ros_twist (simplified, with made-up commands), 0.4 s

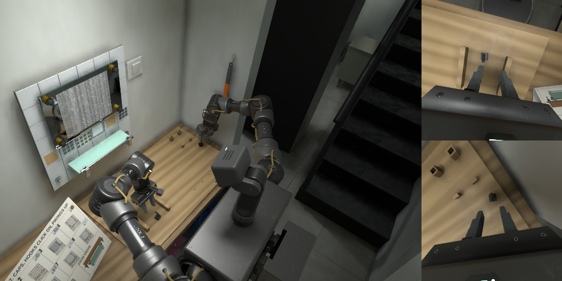R 529 -600 103, 19 -10 -98, -47 -89 0, 36. L 467 -68 116, -21 -4 -98, 5 100 -5, 36. Base. Camera -57 506 1315, 31 -64 -70, -84 -54 12

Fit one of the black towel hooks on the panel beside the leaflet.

right_twist: {linear: {x: 0.001, y: -0.010, z: 0.000}, angular: {x: -0.01, y: -0.01, z: -0.05}}
right_gripper: {position: 0.036}
left_twist: {linear: {x: -0.001, y: -0.049, z: -0.024}, angular: {x: 0.09, y: 0.12, z: 0.34}}
left_gripper: {position: 0.036}
cmd_vel: {linear: {x: 0.000, y: 0.000}, angular: {z: 0.000}}
